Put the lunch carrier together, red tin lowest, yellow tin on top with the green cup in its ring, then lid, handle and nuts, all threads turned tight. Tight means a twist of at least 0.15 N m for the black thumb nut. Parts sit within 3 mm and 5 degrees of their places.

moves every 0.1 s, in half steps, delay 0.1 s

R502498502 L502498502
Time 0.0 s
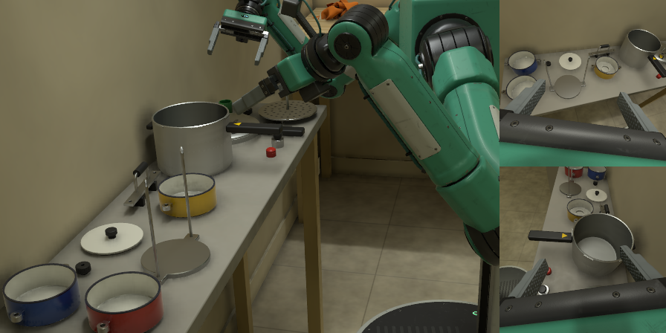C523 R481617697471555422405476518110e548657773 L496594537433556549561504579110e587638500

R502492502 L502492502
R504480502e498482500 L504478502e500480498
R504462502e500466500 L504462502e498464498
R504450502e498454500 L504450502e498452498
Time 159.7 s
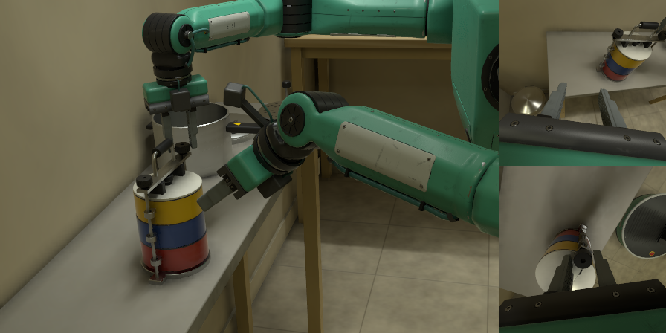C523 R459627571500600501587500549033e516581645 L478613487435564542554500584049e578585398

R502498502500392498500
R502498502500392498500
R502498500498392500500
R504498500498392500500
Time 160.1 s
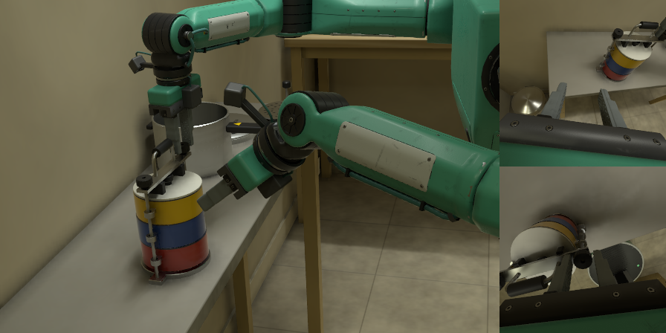C523 R459627571500600501537499593033e516581645 L478613487435564542554500584049e578585398

R504498502500392500500
R502498502500394498500
R502498502500392498500
R502498502498392500500
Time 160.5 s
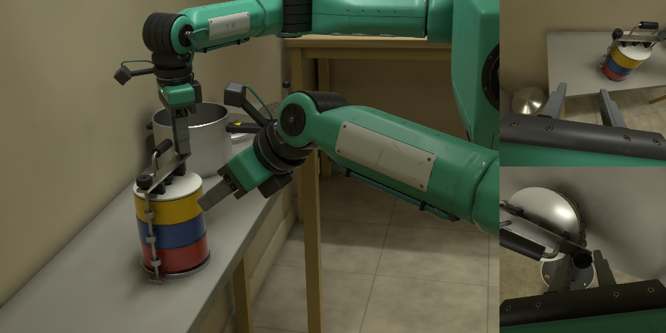C523 R459627571501600501461500592033e516581645 L478613487435564542554500584049e578585398

R504498502498394500500
R504498502500394498500
R504498502500392498500
R502498502500392500500
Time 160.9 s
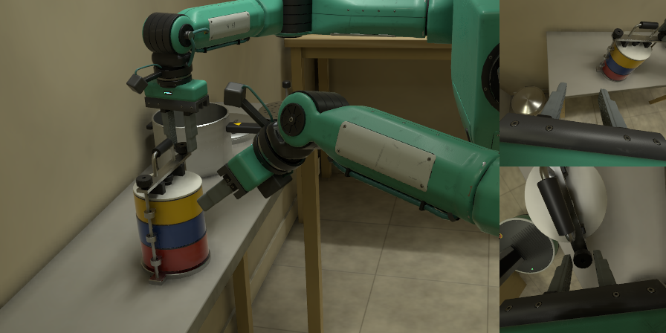C523 R459627571501600501408500538033e516581645 L478613487435564542554500584049e578585398

R502498502498392500500
R502498502500394500500
R502498502500392498500
R504498500500392498500
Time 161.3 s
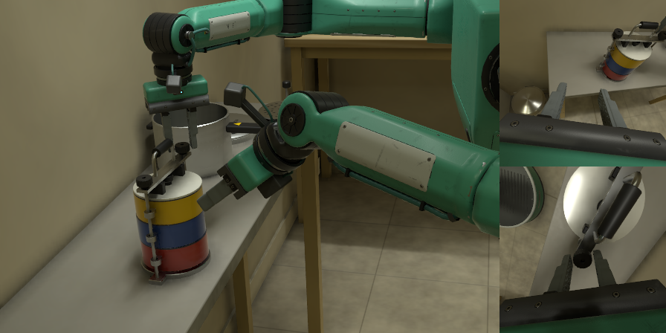C523 R459627571500600501407500463033e516581645 L478613487435564542554500584049e578585398

R504498502498396498500
R502498502498414500500
R502498502500442500489
R502498502500486500500
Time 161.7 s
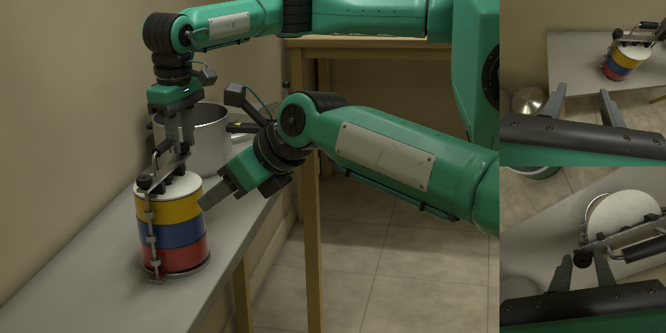C523 R459627571500600500454500411029e516581645 L478613487435564542554500584049e578585398

R504498502500532500500
R502498502500572500500
R502498502500596502500
R502498502500606502494
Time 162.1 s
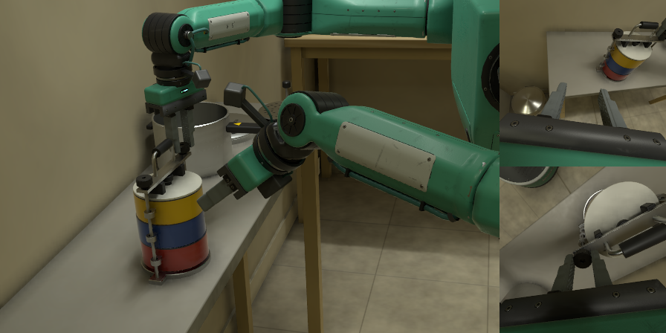C523 R459627571501600500428501431026e516581645 L478613487435564542554500584049e578585398

R502498502500608502500
R502498502500608502500
R502498502502606502500
R502498502502606502500
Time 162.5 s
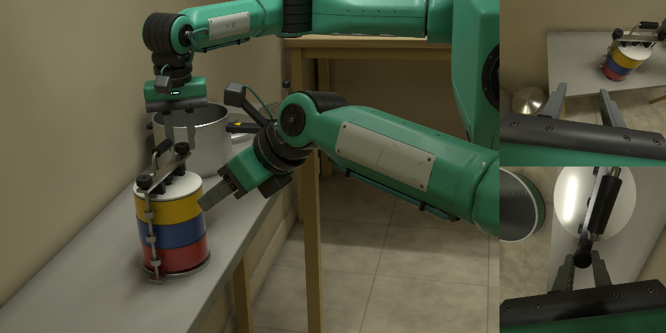C523 R459627571501600500401501510026e516581645 L478613487435564542554500584049e578585398

R502498500500608502500
R502498500500608502500
R502498502500608502500
R502498502502608502500
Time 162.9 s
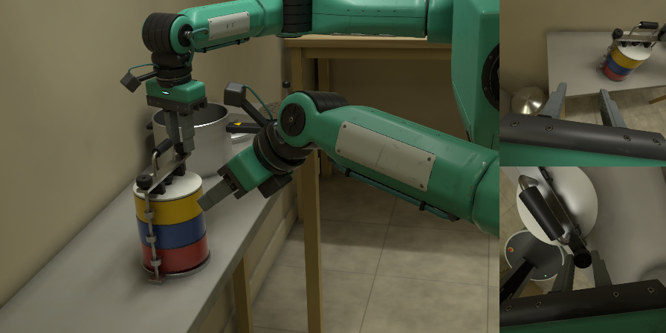C523 R459627571501600500429501570026e516581645 L478613487435564542554500584049e578585398

R502498502502608502500
R502498502502606502500
R502498502502608502500
R502498502502608502500
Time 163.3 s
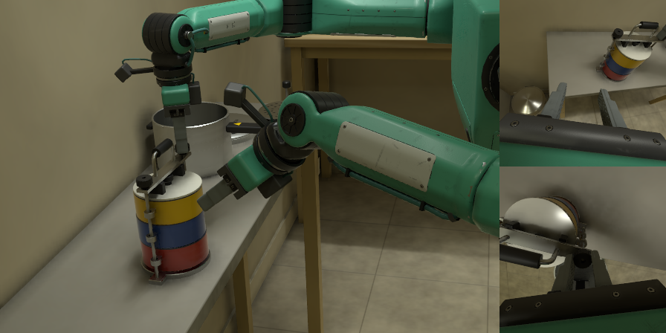C523 R459627571501600500499500600026e516581645 L478613487435564542554500584049e578585398

R502498502502608502500e498506494
R502498502502608502500
R502498502500606502500
R502498502500608502500
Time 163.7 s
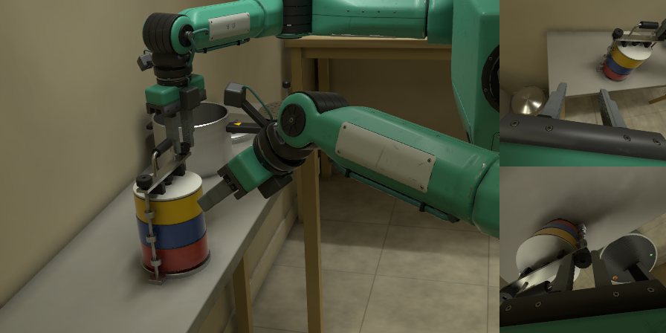C523 R459627571500600500570500572026e516581645 L478613487435564542554500584049e578585398

R502498502500604502500
R502498502500586502500
R502498502500564502500
R502498502500536502500
